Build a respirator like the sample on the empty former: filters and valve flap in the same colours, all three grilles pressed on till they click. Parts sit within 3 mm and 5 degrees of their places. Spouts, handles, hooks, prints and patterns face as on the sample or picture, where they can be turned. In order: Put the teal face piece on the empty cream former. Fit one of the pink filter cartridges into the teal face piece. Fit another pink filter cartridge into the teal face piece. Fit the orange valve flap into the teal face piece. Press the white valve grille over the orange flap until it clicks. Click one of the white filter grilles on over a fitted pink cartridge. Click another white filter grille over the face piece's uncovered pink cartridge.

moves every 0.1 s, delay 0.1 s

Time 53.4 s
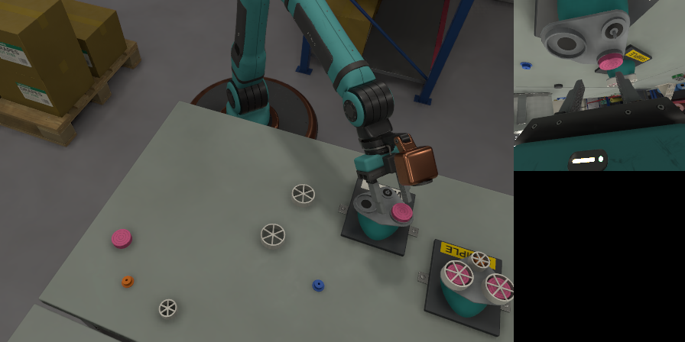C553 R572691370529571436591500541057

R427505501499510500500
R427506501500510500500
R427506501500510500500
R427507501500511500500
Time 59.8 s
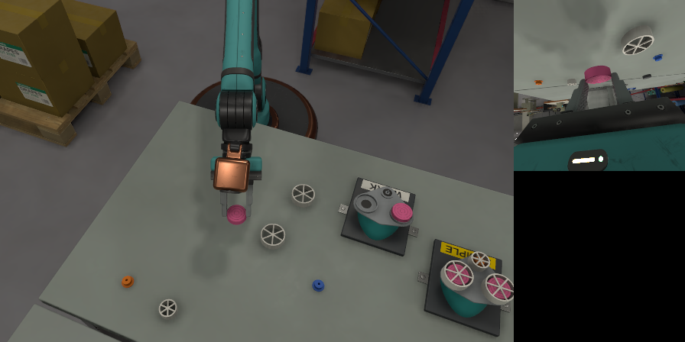C553 R496698370501569428600501502042

R570490507500491499500
R570489507500491499500
R569489507500491499500
R569489508500491499500
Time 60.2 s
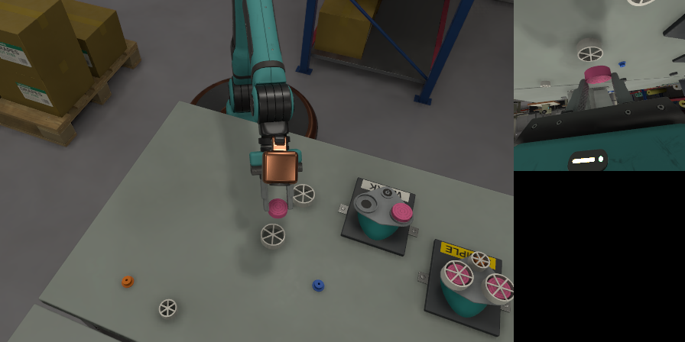C553 R516696372508569428599500511042

R569490508500491500500
R569490508500491500500
R569491507500491500500
R568492507500492499500
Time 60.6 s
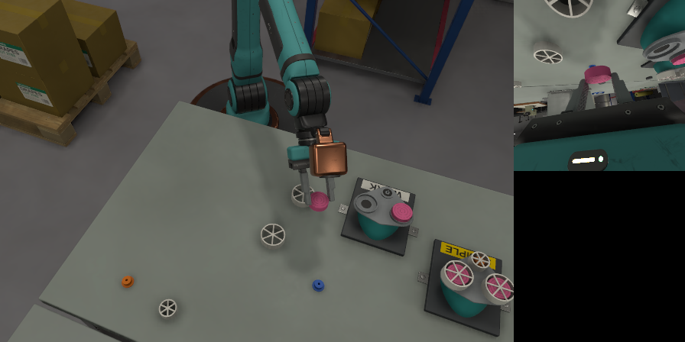C553 R540693374515570430598501521042

R565498507500492499500
R558503507500493499500
R543507505
R528509503500497499500
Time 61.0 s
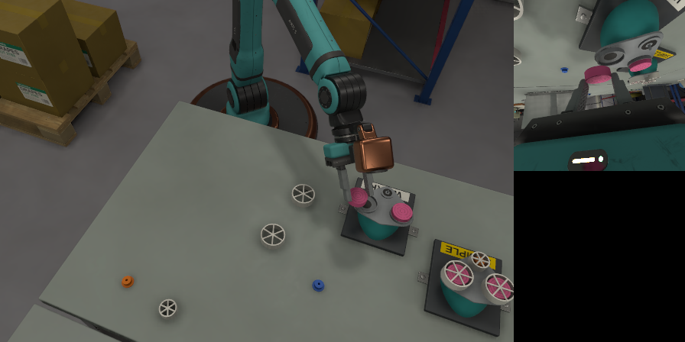C553 R561692377521570431596501529042

R513507502
hold
hold
hold
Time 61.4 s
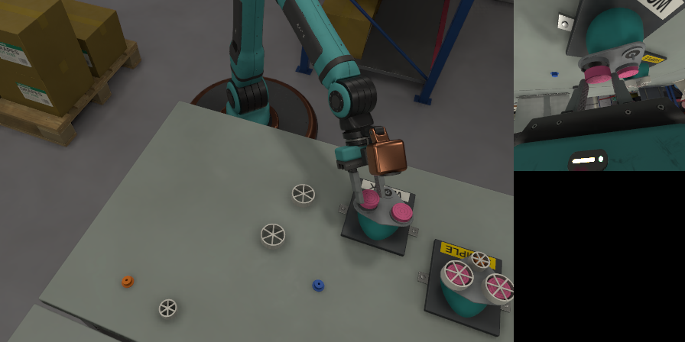C553 R566695377522569432595500531042

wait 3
R498498501
hold
hold
R498498501
hold
